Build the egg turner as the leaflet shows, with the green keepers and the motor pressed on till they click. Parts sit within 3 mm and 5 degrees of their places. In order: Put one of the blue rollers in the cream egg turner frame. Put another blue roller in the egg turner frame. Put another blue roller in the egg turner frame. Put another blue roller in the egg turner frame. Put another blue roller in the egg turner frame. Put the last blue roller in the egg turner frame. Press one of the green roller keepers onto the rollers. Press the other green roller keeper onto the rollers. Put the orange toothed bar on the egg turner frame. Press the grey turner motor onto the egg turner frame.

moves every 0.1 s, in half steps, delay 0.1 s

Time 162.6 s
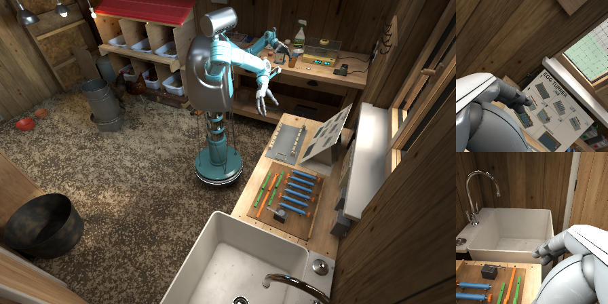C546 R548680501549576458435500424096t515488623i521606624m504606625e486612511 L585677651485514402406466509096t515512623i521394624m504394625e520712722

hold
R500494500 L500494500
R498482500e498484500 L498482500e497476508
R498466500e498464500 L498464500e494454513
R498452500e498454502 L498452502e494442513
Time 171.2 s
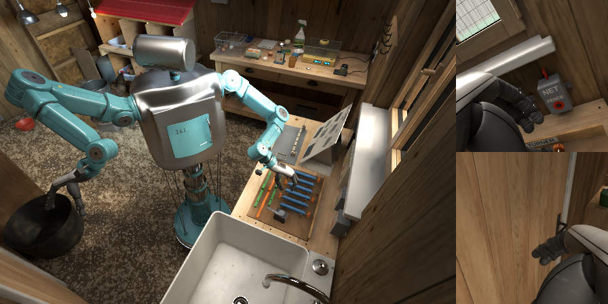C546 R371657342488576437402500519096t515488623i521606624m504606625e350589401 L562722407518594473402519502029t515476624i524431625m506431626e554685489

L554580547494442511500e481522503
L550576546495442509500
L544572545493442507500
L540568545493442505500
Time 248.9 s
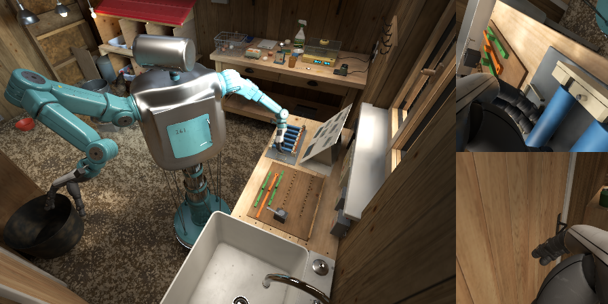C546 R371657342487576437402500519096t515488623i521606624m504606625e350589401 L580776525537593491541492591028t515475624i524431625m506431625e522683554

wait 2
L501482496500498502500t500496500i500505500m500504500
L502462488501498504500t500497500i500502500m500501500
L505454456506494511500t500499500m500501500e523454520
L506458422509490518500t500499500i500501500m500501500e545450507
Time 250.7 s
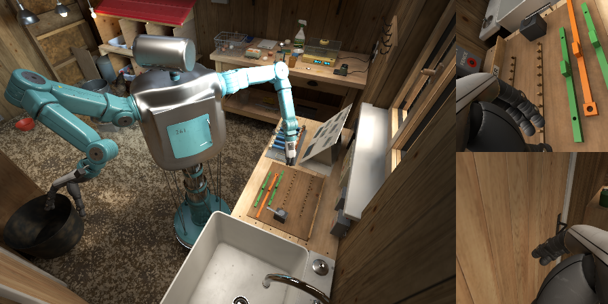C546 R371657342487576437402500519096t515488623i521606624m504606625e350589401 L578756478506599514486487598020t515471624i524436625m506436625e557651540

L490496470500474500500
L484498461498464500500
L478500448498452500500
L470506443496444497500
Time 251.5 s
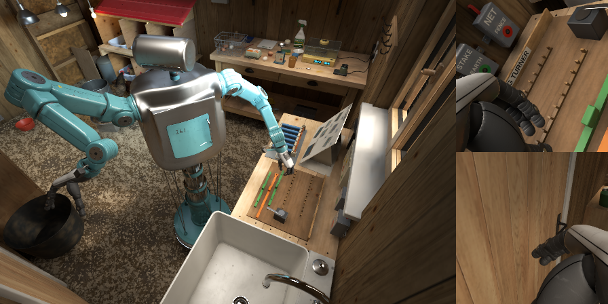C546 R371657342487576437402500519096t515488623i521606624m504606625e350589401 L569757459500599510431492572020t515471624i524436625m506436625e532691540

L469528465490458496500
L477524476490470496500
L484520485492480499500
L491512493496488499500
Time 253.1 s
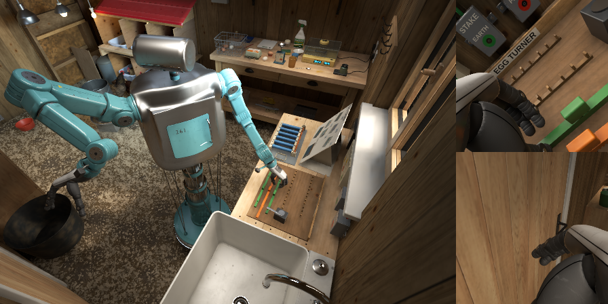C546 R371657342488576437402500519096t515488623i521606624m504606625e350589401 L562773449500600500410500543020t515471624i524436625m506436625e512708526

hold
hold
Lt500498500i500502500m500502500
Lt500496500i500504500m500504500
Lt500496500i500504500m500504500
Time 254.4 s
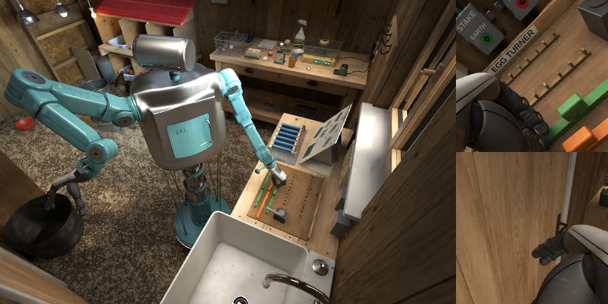C546 R371657342487576437402500519096t515488623i521606624m504606625e350589401 L562775450500600500410500543000t515461624i524448626m506448625e512708526

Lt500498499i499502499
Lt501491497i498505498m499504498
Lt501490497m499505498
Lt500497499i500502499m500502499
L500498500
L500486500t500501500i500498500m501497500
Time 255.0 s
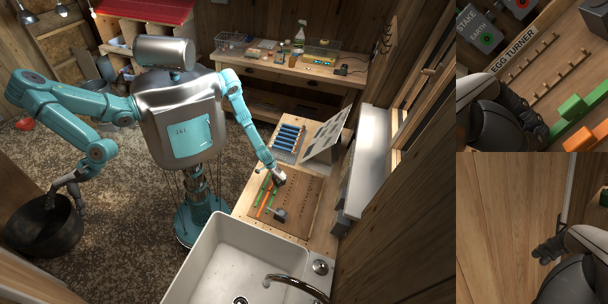C546 R371657342487576437402500519096t515488623i521606624m504606625e350589401 L562775450500600500410500543000t515458624i524450625m506450625e512708526

L500470498t500507500i500491500m500491500
L498456486494504499500t500511500i501486501m500487500
L495452469490506498500t500511500i500488500m500489500
L491460456495504503500i500493500
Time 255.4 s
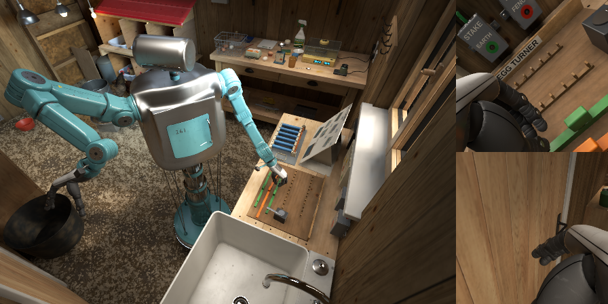C546 R371657342487576437402500519096t515488623i521606624m504606625e350589401 L562768447500600497411502545011t515466624i524440626m506440625e513707527

L488474450505498509500
L485492455511496508500
L484506469511496506500
L490506484
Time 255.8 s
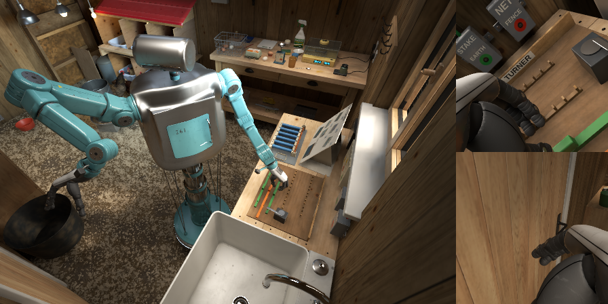C546 R371657342487576437402500519096t515488623i521606624m504606625e350589401 L559763438496600501410496544019t515470624i524436625m507436625e515710519

L497502495502498500500
hold
hold
L500516500
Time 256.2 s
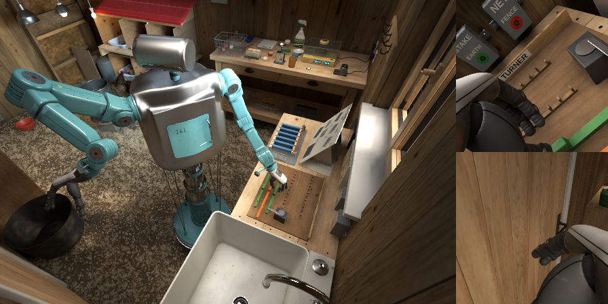C546 R371657342487576437402500519096t515488623i521606624m504606625e350589401 L558764437495600503410495542019t515471624i524436625m507436625e515711516

L500530502
L500536502
L500536502
L498532500
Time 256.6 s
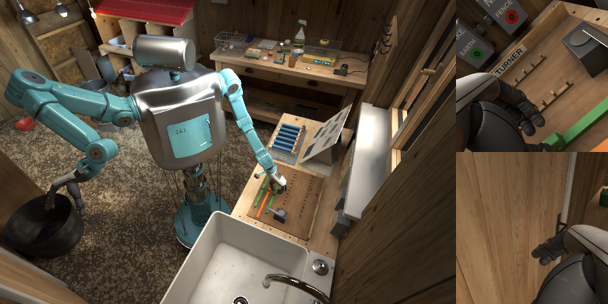C546 R371657342487576437402500519096t515488623i521606624m504606625e350589401 L558770437495600503410495542019t515471624i524436625m507436625e514711515

L498528500e502500498
L498516500e504498501
hold
L500500500
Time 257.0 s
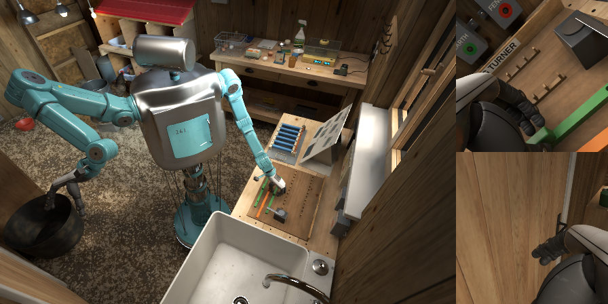C546 R371657342487576437402500519096t515488623i521606624m504606625e350589401 L558775437495600503410495542020t515471624i524436625m507436625e514711515

Lt500498500i500502500m500502500
Lt500496500i500505500m500504500
hold
Lt500496500i500505500m500504500
Lt500497500i500505500m500504500
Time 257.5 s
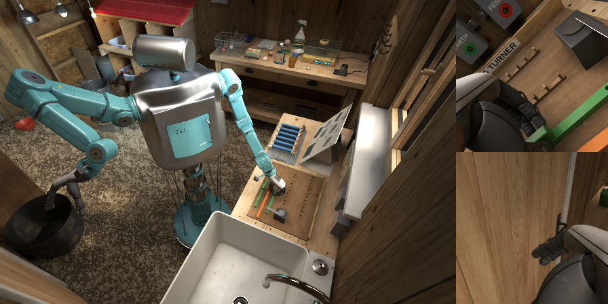C546 R371657342487576437402500519096t515488623i521606624m504606625e350589401 L558775437495600503410495542013t515468624i524439625m507439625e514711515

Lt500497500i500505500m500504500
Lt500501500i499500500m500505500
Lt500493498i499503499m500502499
Lt501485495i498506497m499504497
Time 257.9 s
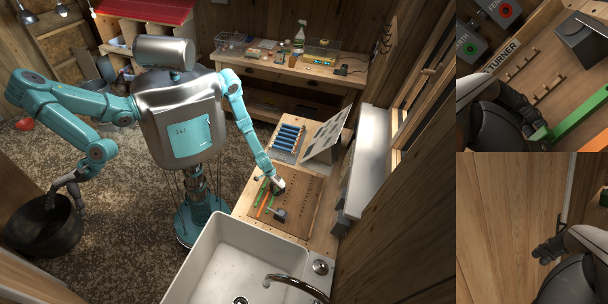C546 R371657342487576437402500519096t515488623i521606624m504606625e350589401 L558775437495600503410495542009t515467625i524443626m507443625e514711515

Lt502479492i498509496m499506496
Lt502481493m499508496
Li499510496
Lt502483494
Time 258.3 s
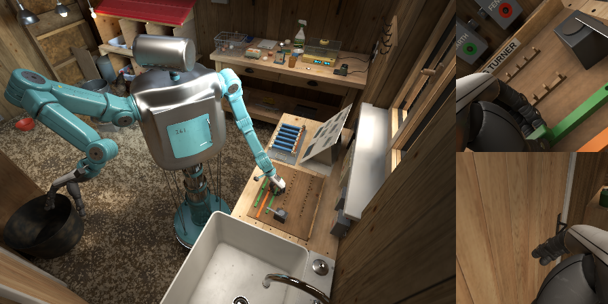C546 R371657342487576437402500519096t515488623i521606624m504606625e350589401 L558775437495600503410495542007t515464623i523443625m506442625e514711515

hold
hold
L503480505500500498500
L508458513501496496500
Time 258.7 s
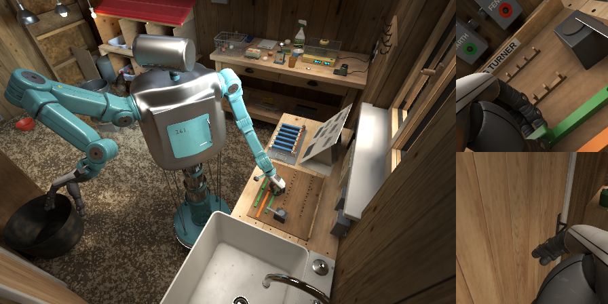C546 R371657342487576437402500519096t515488623i521606624m504606625e350589401 L558775437495600503410495542007t515465624i525443625m506442625e514711515

L523440536505490493500
L538432558510486489500
L551430575513484492500
L558432582513482496500
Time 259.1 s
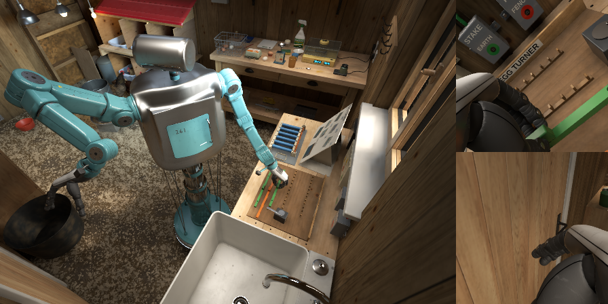C546 R371657342488576437402500519096t515488623i521606624m504606625e350589401 L562763445500600506407498537007t515465624i525443625m506442625e515709520

L562436584510484500500
L566440587508488503500
L567446591505492507500e538456556
L568452596503496509500
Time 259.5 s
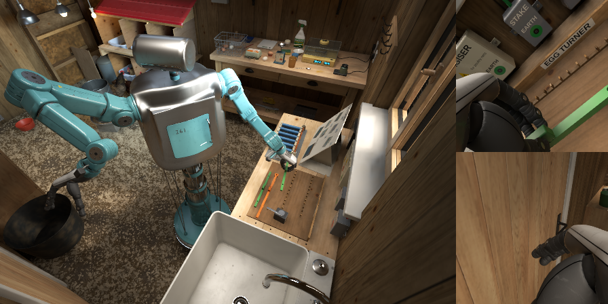C546 R371657342488576437402500519096t515488623i521606624m504606625e350589401 L575749463500599513403496526007t515465624i525443625m506442625e520704530

L570460598500500510500
L567470601496502512500
L564484607492504511500
L562496611490508511500
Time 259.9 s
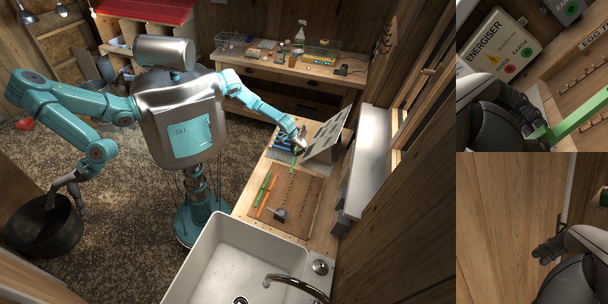C546 R371657342488576437402500519096t515488623i521606624m504606625e350589401 L589741484492599513404489525007t515465624i525443625m506442625e525693543

L555510614489510506500
L547522615490510502500t503482494i497510497m499509496
L539536615490508498500
L533544614491508495500
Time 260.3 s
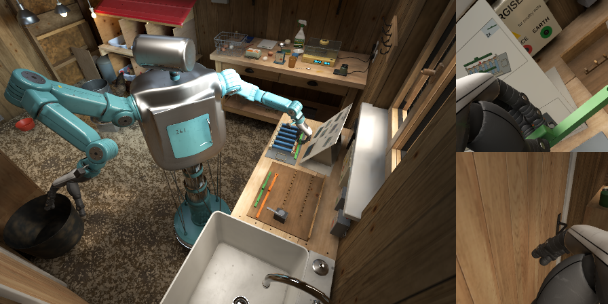C546 R371657342488576437402500519096t515488623i521606624m504606625e350589401 L600742508487599505406486533007t515465624i524443625m506442625e523685552

L527552611491508491500
L522558607494506487500
L517560598498502486500
L511558585500500486500
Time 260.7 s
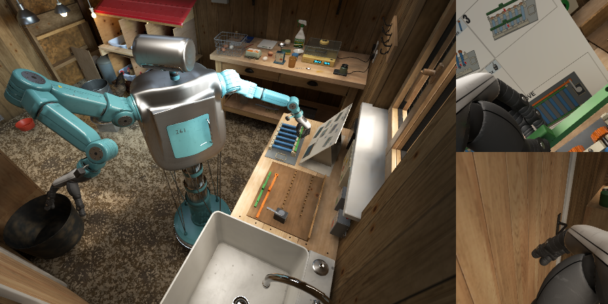C546 R371657342488576437402500519096t515488623i521606624m504606625e350589401 L607753531493600499408494538007t515465624i524443626m506443625e521684554

L507546560502500490500
L504532537503500492500
L503514517
hold
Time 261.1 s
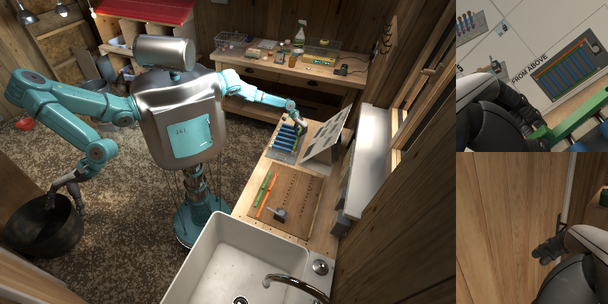C546 R371657342488576437402500519096t515488623i521606624m504606625e350589401 L609763545501600499407501538007t515465624i524443626m506443625e521688550

L500500500
hold
L500500500500502502500
L500500500496504501500
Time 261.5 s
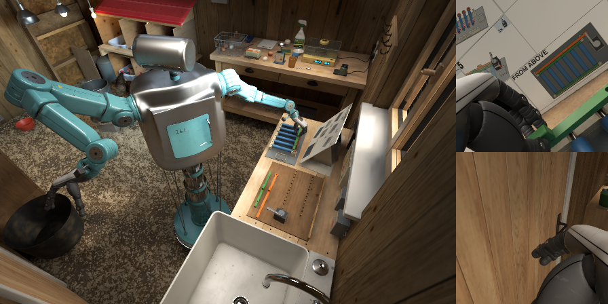C546 R371657342487576437402500519096t515488623i521606624m504606625e350589401 L609763546501600500407501538007t515465624i524443626m506443625e521688550

L500502500492506501500
L500504502494506501500
L500506500
L500506500
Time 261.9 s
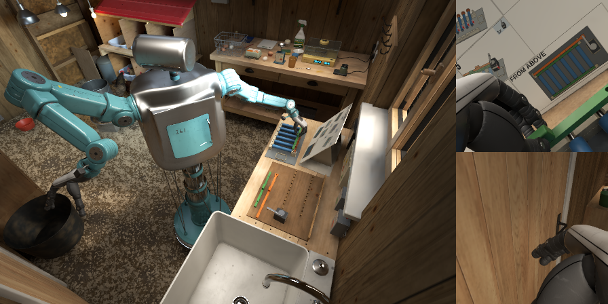C546 R371657342487576437402500519096t515488623i521606624m504606625e350589401 L609764546500600496409502541007t515465624i524443626m506443625e523688549

L500506500
L500506500
L500508500
L500510500
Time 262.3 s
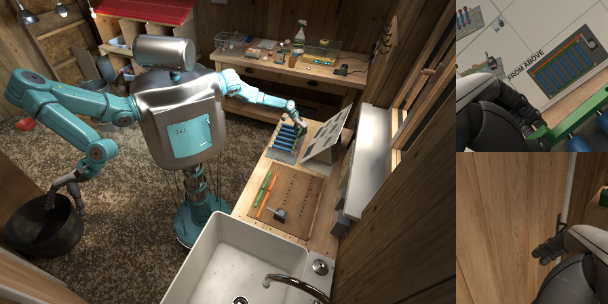C546 R371657342487576437402500519096t515488623i521606624m504606625e350589401 L609765546500600496409502541007t515465624i524443626m506443625e524689548

L500510500
L500508500
hold
hold
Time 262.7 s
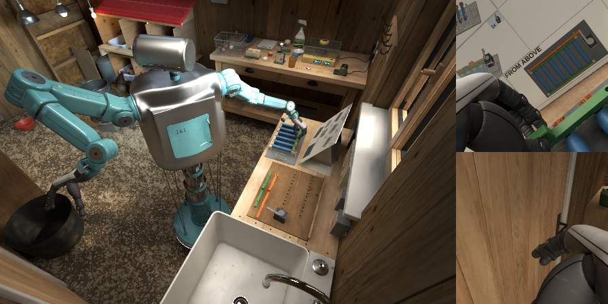C546 R371657342487576437402500519096t515488623i521606624m504606625e350589401 L609767546500600496409502541007t515465624i524443626m506443625e525690546

hold
L500506500t503474489i497515493m500512494
L500512500t504472487i497516492m500513493
L498516500t504471487i497517492m499513493
L498522500500500500500i497516493
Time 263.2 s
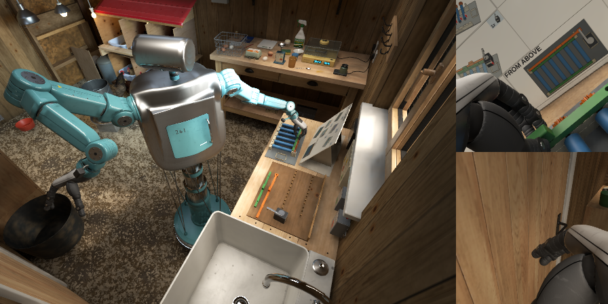C546 R370657342488576437402500519096t515488623i521606624m504606625e350589401 L609768546501600496409502541006t516465624i524444625m507444624e525690546

L498526500
L496528501i496514494m500513494
L496528501
hold
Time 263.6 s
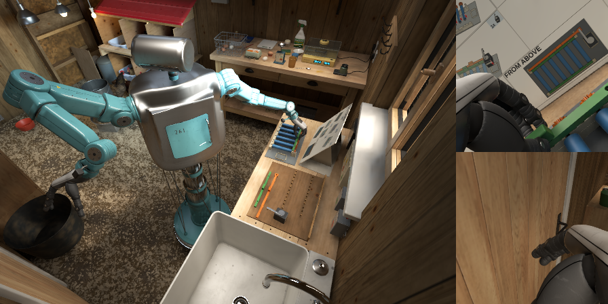C546 R370657342488577437402500519096t515488623i521606624m504606625e350589401 L609768546502600496409503541005t515465624i524444625m506444624e526690545

hold
L498518502
L498510502
L498504500
L498498500
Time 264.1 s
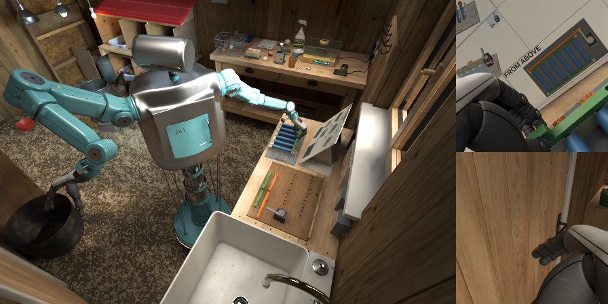C546 R370657342488576437402500519096t515488623i521606624m504606625e350589401 L609768546501600496409503542006t516465624i524444625m507444624e526690545

L498496500
L498494500
hold
hold
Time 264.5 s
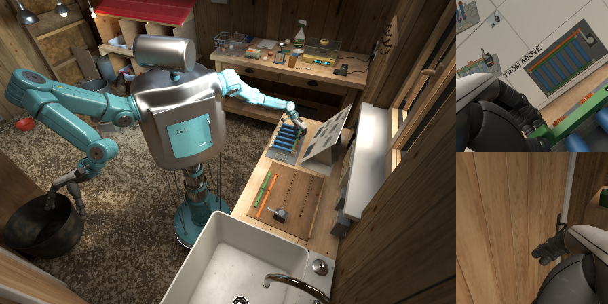C546 R371657342487576437402500519096t515488623i521606624m504606625e350589401 L609768546501600496409502541006t516464624i524443625m507443625e525690546

Lt502478491i498512495m498511494
Lt501492498i499504499m499504499
Lt500501500i500499500m501500500
Lt500501500m501499500
Lt500502499i500498499m501498499
Lm500498499
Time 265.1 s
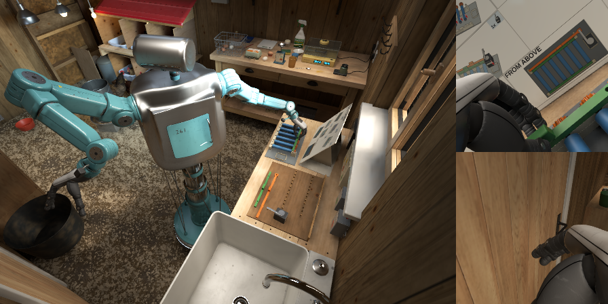C546 R371657342487576437402500519096t515488623i521606624m504606625e350589401 L609767546501600496409502541010t515466624i524441626m507441626e524690546

Lt500505500i500495500m500495500
Lm499495500
Lt500503501
Lm499499500
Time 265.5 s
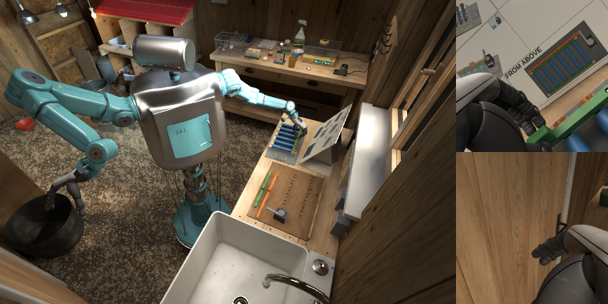C546 R371657342487576437402500519096t515488623i521606624m504606625e350589401 L609767546501600496409502541018t515470624i524437625m507437625e524690547

hold
hold
L500478498
L499454492500498502500
L491434468503494507500
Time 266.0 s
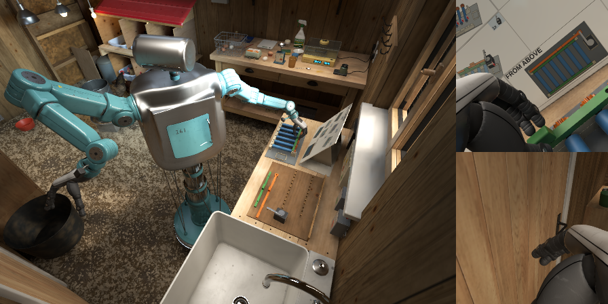C546 R371657342487576437402500519096t515488623i521606624m504606625e350589401 L609765545501600496409502541020t515471624i524436625m506436625e524689548

L481426440506488511500
L473424415508484513500
L469430402508482511500e487480520
L464438395511482510500e494502501
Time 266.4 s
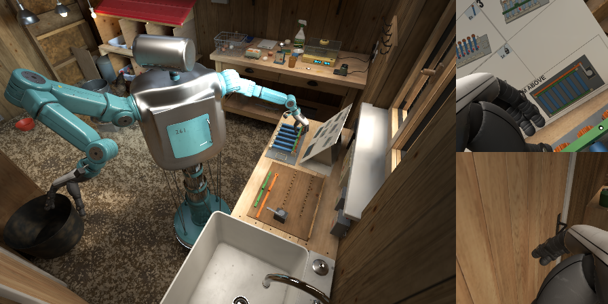C546 R371657342487576437402500519096t515488623i521606624m504606625e350589401 L605751535494600500406494535020t515471624i524436625m506436625e518681557

L458446394511482506500
L452454391512482502500
L446464391510482498500
L440474390509482493500
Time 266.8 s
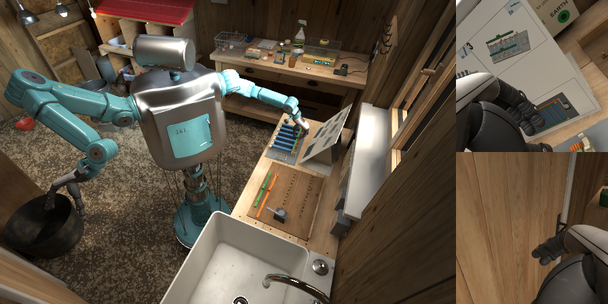C546 R371657342487576437402500519096t515488623i521606624m504606625e350589401 L596739512489599508403488521020t515471624i524436625m506436625e518683556

L436486391507484491500
L431498394506488487500
L426510400504492484500e504544450
L422522405501498482500e491544452
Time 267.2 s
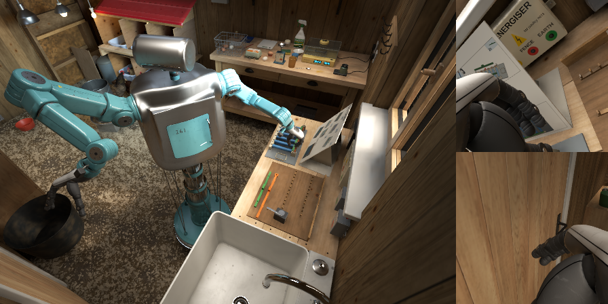C546 R371657342487576437402500519096t515488623i521606624m504606625e350589401 L583736490495599514401494509020t515471624i524436626m506436625e520692547

L419534411499502482500e475544454
L416546416494508485500e462542460
L415554422492514487500e456534469
L416560428489522492500e456524481
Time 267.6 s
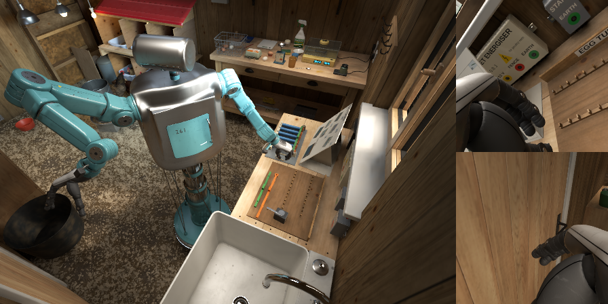C546 R371657342487576437402500519096t515488623i521606624m504606625e350588401 L567742470508599513401507510020t515471624i524436626m506436625e516701537

L417564433486528496500e461516490
L422568439488532502500e474508498
L429566447489534506500e486504500
L448554460491528509500e496500499
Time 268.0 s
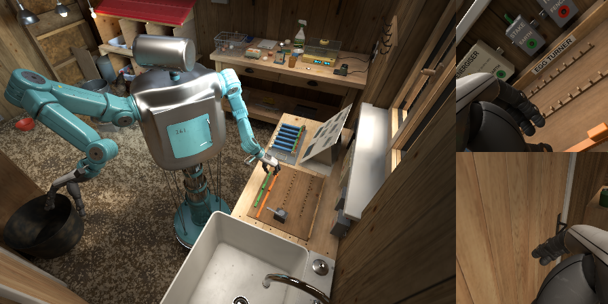C546 R371657342487576437402500519096t515488623i521606624m504606625e350589401 L550755455514599503405513527020t515471624i524436626m506436625e508705533

L465538474493520507500
L484518487495512503500
hold
hold
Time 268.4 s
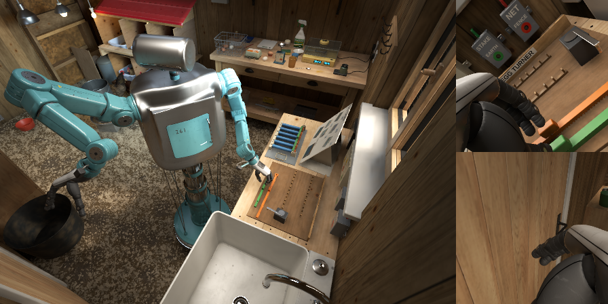C546 R371657342487576437402500519096t515488623i521606624m504606625e350588401 L541764448510599496410511542020t515471624i524436626m506436625e507706533

hold
hold
hold
L502500500
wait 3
L502514500
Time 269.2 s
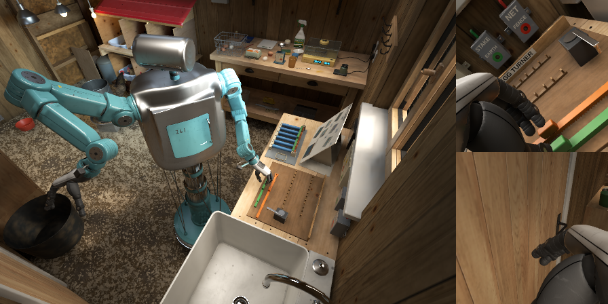C546 R371657342487576437402500519096t515488623i521606624m504606625e350588401 L541764448510599495410511542020t515471624i524436626m506436625e508705533

L504530499
L504538499502500500500
L502536498
L502532498
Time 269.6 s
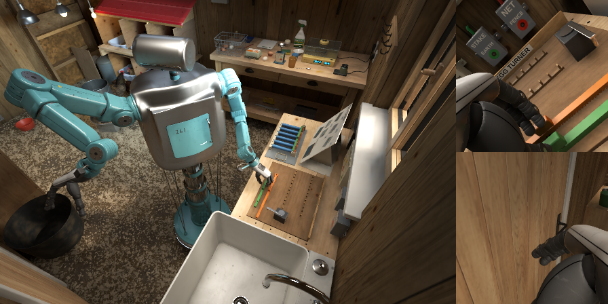C546 R371657342487576437402500519096t515488623i521606624m504606625e350588401 L542769448510599496410510542020t515471624i524436626m506436625e507706532

L502528498
L502516500
L500506500
hold
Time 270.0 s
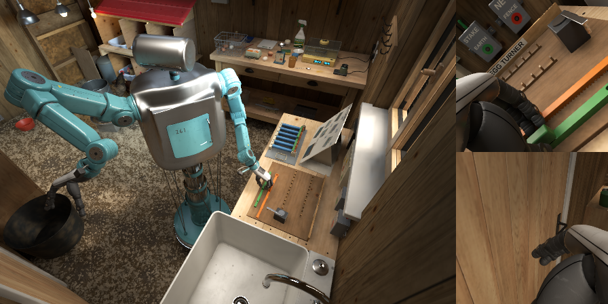C546 R371657342487576437402500519096t515488623i521606624m504606625e350588401 L543774448510599496410510542020t515471624i524436626m506436625e506707530

Lt500497500i500503500m500502500
Lt500495500i500505500m500505500
Lt500495500i500506500
Lt500495500i500506500m500505500
Lt500495500i500506500m500505500
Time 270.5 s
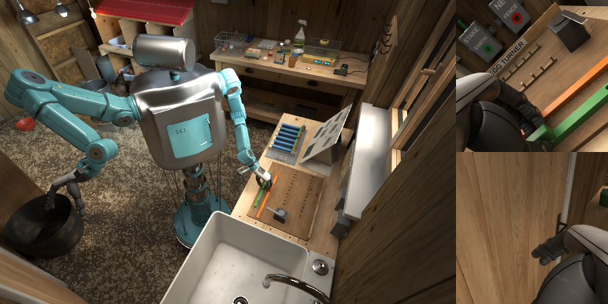C546 R371657342487576437402500519096t515488623i521606624m504606625e350588401 L543775448510599496410510542012t515467624i524440626m506440625e506707530

Lt500501500i500501500m500505500
Lt500495498i499503498m500501499
Lt501487495i498506497m500504497
Lt502479493i498509497m499506496
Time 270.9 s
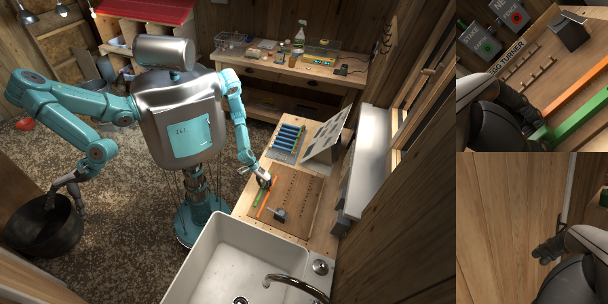C546 R371657342487576437402500519096t515488623i521606624m504606625e350588401 L543775448509599496410510542009t515467625i524443626m506443626e506707530

Lt502480493i498510497m499508496
hold
Li498510496
hold
